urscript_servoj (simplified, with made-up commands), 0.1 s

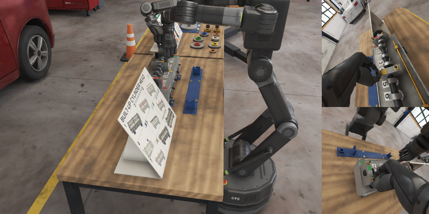R joints 82 13 -90 32 119 -102 -121, 531 -141 187, 0 0 -100, -79 61 0, 1, tips 15 35 125, 16 59 126, 6 43 74, -10 40 66, -21 39 59. L joints 94 0 -113 70 96 -106 171, 460 54 188, 0 0 -100, 23 -97 0, 3, tips 15 -32 124, 16 -56 126, 7 -44 74, -10 -40 65, -21 -39 59. Torso joints 389. Base. Camera 190 1529 860, 17 -82 -55, -98 -19 -1
right: servoj([1.4297, 0.2209, -1.5689, 0.5622, 2.0700, -1.7841, -2.1158])
right: rq_move(251)
right: set_thumb([0.015, 0.035, 0.125])
right: set_index([0.016, 0.059, 0.126])
right: set_middle([0.006, 0.043, 0.074])
right: set_ring([-0.010, 0.040, 0.066])
right: set_little([-0.021, 0.039, 0.059])
left: servoj([1.6394, -0.0001, -1.9749, 1.2246, 1.6748, -1.8530, 2.9825])
left: rq_move(248)
left: set_thumb([0.015, -0.032, 0.124])
left: set_index([0.016, -0.056, 0.126])
left: set_middle([0.007, -0.044, 0.074])
left: set_ring([-0.010, -0.040, 0.065])
left: set_little([-0.021, -0.039, 0.059])
set_torso([0.389])
set_base([0.000, 0.000, 0.0000])

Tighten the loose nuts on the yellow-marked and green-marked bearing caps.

right: servoj([1.4081, 0.3693, -1.5241, 0.7925, 2.1049, -1.5885, -1.7947])
right: rq_move(255)
right: set_thumb([0.017, 0.051, 0.118])
right: set_index([0.019, 0.042, 0.119])
right: set_middle([0.006, 0.043, 0.071])
right: set_ring([-0.010, 0.040, 0.063])
right: set_little([-0.020, 0.039, 0.056])
left: servoj([1.6904, 0.0213, -2.0224, 1.3730, 1.5728, -1.7703, 2.8122])
left: rq_move(254)
left: set_thumb([0.017, -0.050, 0.118])
left: set_index([0.019, -0.040, 0.119])
left: set_middle([0.007, -0.044, 0.071])
left: set_ring([-0.010, -0.040, 0.063])
left: set_little([-0.021, -0.039, 0.057])
set_base([0.000, 0.000, 0.0002])
